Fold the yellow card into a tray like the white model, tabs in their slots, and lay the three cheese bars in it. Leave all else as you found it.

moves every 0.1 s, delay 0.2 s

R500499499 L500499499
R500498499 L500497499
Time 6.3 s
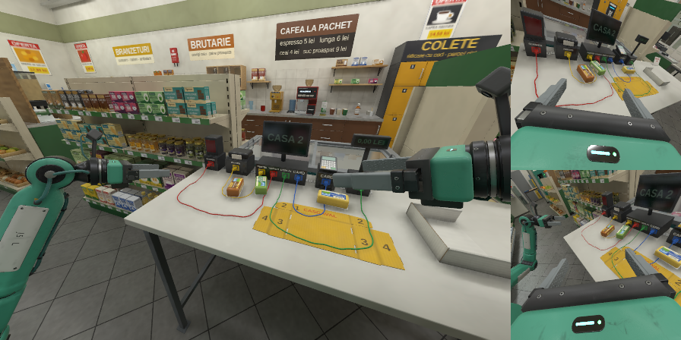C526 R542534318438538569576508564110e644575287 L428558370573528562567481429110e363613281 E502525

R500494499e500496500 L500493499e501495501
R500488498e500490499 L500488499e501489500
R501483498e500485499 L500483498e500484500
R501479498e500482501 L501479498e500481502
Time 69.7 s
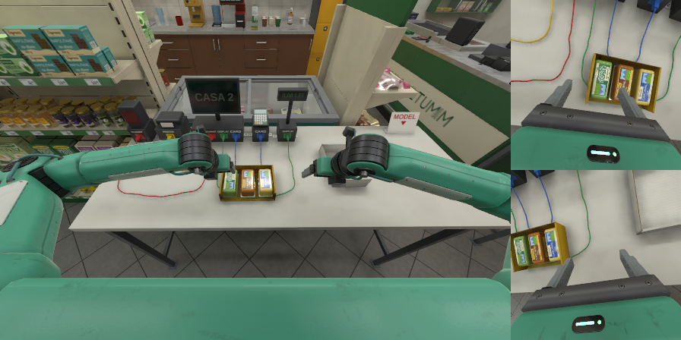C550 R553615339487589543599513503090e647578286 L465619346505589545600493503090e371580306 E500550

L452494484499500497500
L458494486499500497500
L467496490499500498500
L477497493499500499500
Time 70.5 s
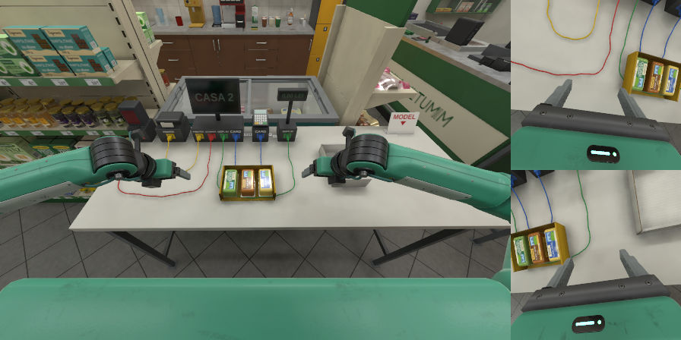C550 R553615339487589543599513503090e647578286 L431615336511590542599486503090e344568268 E500550

hold
hold
L501500499
L502500499
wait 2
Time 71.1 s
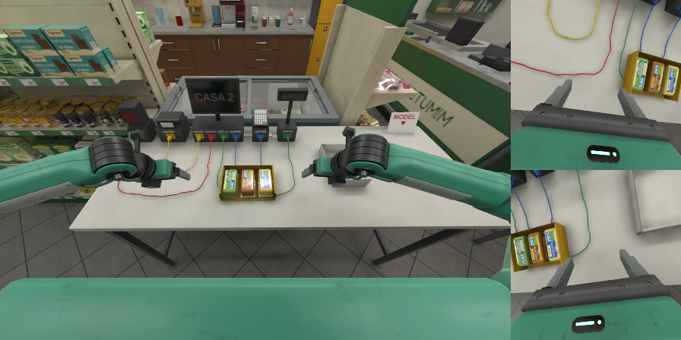C550 R553615339487589543599513503090e647578286 L432616336511590542599486503090e344568268 E500550

hold
hold
hold
hold
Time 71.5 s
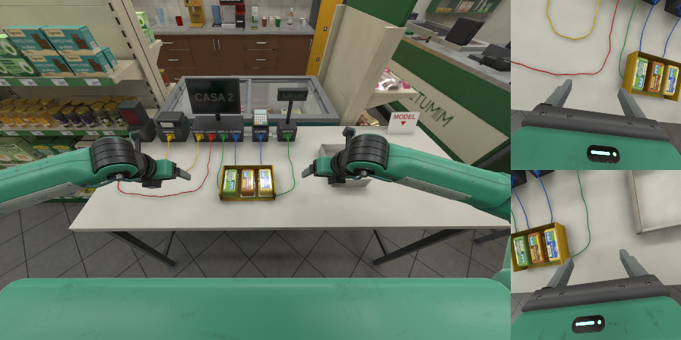C550 R553615339487589543599513503090e647578286 L432616336511590542599486503090e344569269 E500550

hold
hold
hold
L500499499
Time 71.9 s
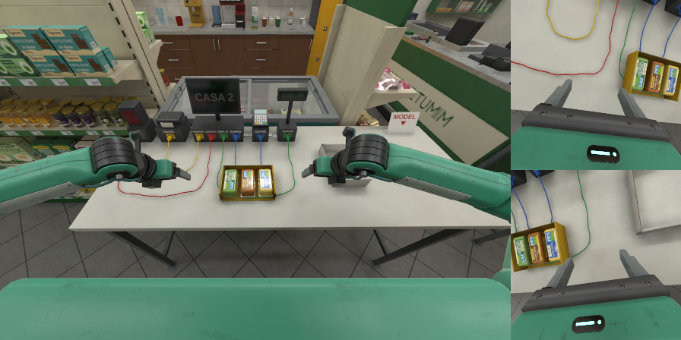C550 R553615339487589543599513503090e647578286 L432616336511590542599486503090e344569269 E500550

done
